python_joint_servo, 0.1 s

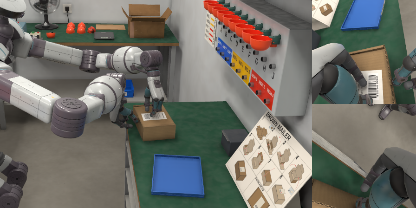R joints 109 44 -89 114 75 -68 -113, 707 -61 48, 73 25 -64, -68 13 -72, 5, tips 22 40 153, 24 76 155, 9 55 93. L joints 98 21 -59 82 72 -85 -8, 794 -34 99, -18 17 -97, -45 86 23, 9, tips 22 -38 153, 23 -80 155, 8 -54 93. Torso joints 383. Base. Camera 543 -1820 952, 14 90 -41, 99 -14 4
right.servo_j([1.903, 0.762, -1.551, 1.993, 1.309, -1.195, -1.964])
right.gripper.move(0.005)
right.move_thumb(0.022, 0.040, 0.153)
right.move_index(0.024, 0.076, 0.155)
right.move_middle(0.009, 0.055, 0.093)
left.servo_j([1.706, 0.359, -1.027, 1.431, 1.264, -1.485, -0.141])
left.gripper.move(0.009)
left.move_thumb(0.022, -0.038, 0.153)
left.move_index(0.023, -0.080, 0.155)
left.move_middle(0.008, -0.054, 0.093)
torso.move(0.383)
base.move(0.000, 0.000, 0.000)

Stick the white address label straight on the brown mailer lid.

right.servo_j([1.903, 0.761, -1.550, 1.991, 1.311, -1.195, -1.965])
right.gripper.move(0.006)
right.move_thumb(0.021, 0.039, 0.153)
right.move_index(0.023, 0.077, 0.155)
left.servo_j([1.689, 0.373, -1.031, 1.477, 1.262, -1.498, -0.112])
left.gripper.move(0.010)
left.move_thumb(0.021, -0.038, 0.153)
left.move_index(0.022, -0.082, 0.155)
